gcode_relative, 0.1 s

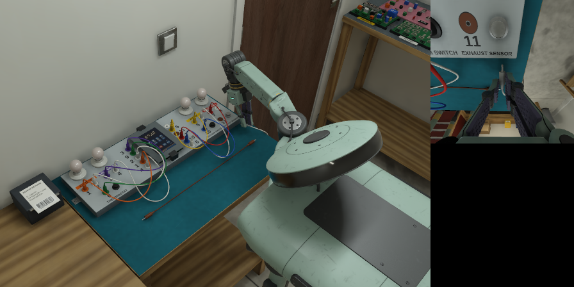R 663 -390 913, -35 0 -94, 1 -100 -1, 12. Base. Camera -166 676 2112, 48 -52 -70, -70 -71 5

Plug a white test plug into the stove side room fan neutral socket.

G91 G1 X0.6 Y0.6 Z-0.1 A0.0 B0.0 C0.0 S9.9
